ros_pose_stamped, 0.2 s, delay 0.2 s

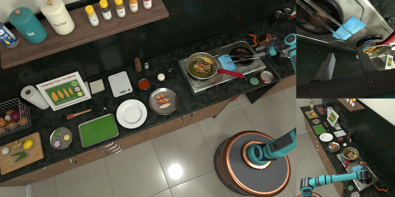R 731 -1 286, 34 55 -76, -85 52 0, 50. Base. Camera 53 914 1498, 39 -4 -92, -23 -97 -6
pose: {position: {x: 0.7310, y: -0.0005, z: 0.2862}, orientation: {x: -0.458, y: 0.819, z: 0.169, w: 0.303}}
gripper: {position: 0.0497}
base: {forward: 0.0000, left: 0.0000, turn_left: 0.000}

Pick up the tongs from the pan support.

pose: {position: {x: 0.7775, y: -0.0945, z: 0.2464}, orientation: {x: -0.574, y: 0.744, z: 0.210, w: 0.271}}
base: {forward: 0.0001, left: -0.0002, turn_left: 0.000}
